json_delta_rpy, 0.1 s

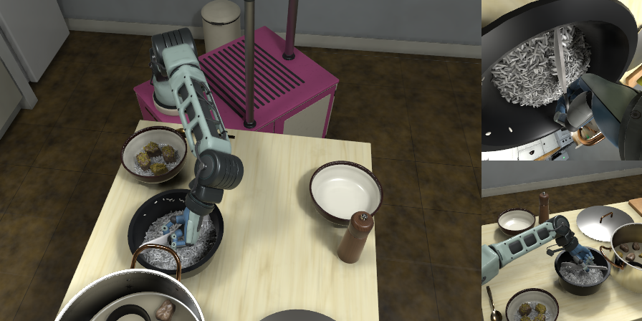R 672 645 69, 82 -44 -37, 8 72 -69, 0, tips 14 32 90, 17 42 91, 5 37 57, -8 35 50, -18 34 46. Camera 777 1105 913, -36 -50 -79, -80 60 -2

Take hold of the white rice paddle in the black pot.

{}
